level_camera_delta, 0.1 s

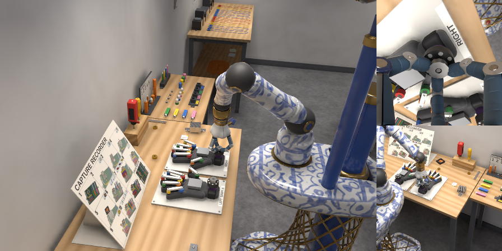R 163 931 1262, 1 100 1, 27 1 -96, 20, tips 0 -21 132, 10 15 131, -14 5 132. Base. Camera 1013, 1 54 84, 100 -3 0

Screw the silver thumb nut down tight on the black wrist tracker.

R505498504500489501501t500498500i501499500m500500499 B500500500
